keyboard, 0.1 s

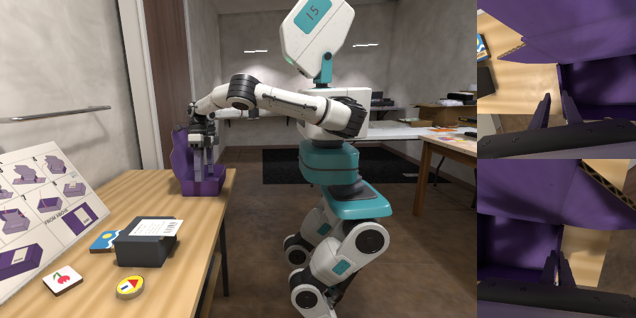R -144 364 1134, 0 100 0, 9 0 100, 8. L -163 326 913, -2 97 -23, 8 23 97, 30. Base. Camera 1206, -1 27 96, 100 4 0

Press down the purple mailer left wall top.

R> x8 L> r1
